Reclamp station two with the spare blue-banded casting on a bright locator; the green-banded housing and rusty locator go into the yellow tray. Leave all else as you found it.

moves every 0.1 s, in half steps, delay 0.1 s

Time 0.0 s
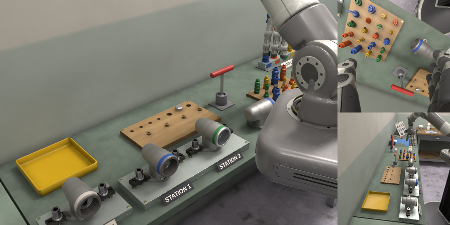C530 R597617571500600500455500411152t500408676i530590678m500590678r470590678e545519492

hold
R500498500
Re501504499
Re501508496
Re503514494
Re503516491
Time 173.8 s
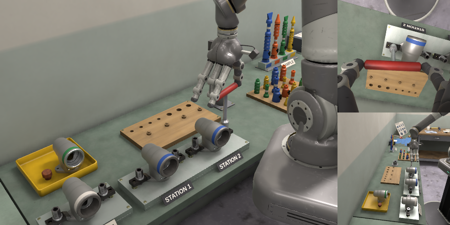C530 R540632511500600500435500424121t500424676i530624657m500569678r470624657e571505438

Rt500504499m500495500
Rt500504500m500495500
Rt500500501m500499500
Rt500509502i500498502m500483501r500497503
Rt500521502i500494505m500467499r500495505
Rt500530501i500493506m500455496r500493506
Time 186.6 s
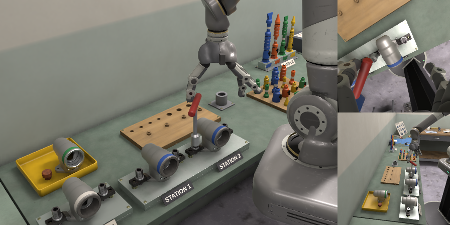C530 R535631505500600500598500520141t500417676i530624657m500581678r470625657e571504432

R546500472500464500500
R520500456501462499500
R487500449501462499500t500501499
R456500453500464497500
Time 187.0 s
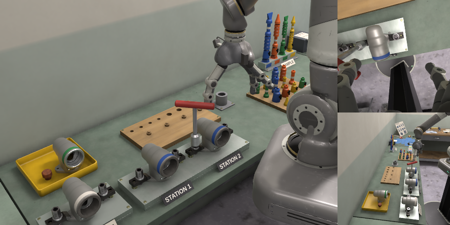C530 R543631498499600500588501547141t500417676i530624657m500581678r470625657e577503426

R430500469499462499500
R414502492499462499500
R406500521500464500500
R411500547499464501500t500498500
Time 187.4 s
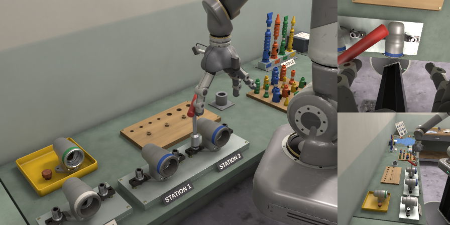C530 R524631495501600500569499573139t500418675i530624657m500581678r470625657e570504430

R427500571499462501500
R450502585500462503500
R480502591500464503500
R508500582501464501500
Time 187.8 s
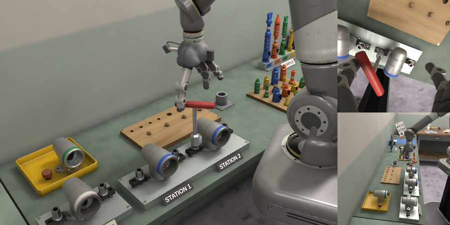C530 R513632509500600499547500588141t500416675i530624657m500581678r470625657e557508443

R533498564501464501500t500501501
R548498534501464501500
R551500502501464501500
R543500472501464501500t500501501
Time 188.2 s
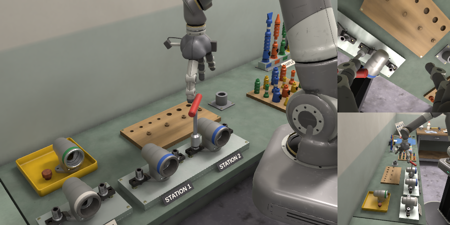C530 R520632521500600499521501598141t500416676i530624657m500581678r470625657e559509446

R524500446500462500500
R498500429501462499500t500501500
R466500423501462499500
R440500429499464499500
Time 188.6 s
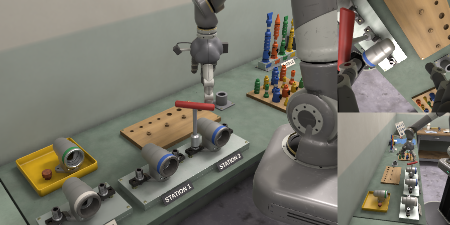C530 R521632506499600501488499599139t500419677i530624657m500581678r470625657e565506438

R417500445499464499500
R402502470499462499500t500499500
R398502497497464500500t500498499
R409500523499464501500
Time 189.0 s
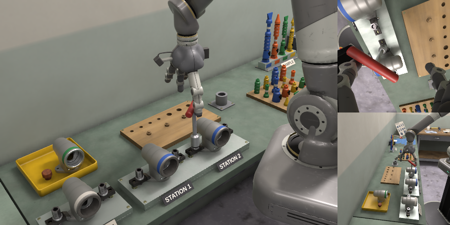C530 R504632499501600500464500593140t500418676i530624657m500581678r470625657e557508440

R429500546500464503500
R455500556500462503500
R487500560500462500500
R517500552501464501500
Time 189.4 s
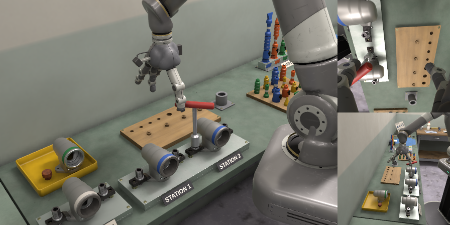C530 R490632508501600499439501579142t500416675i530624657m500581678r470625657e549512449

R540500530500464503500t500501501
R555500500501462501500
R559500467500462500500
R551500441500464500500t500501500
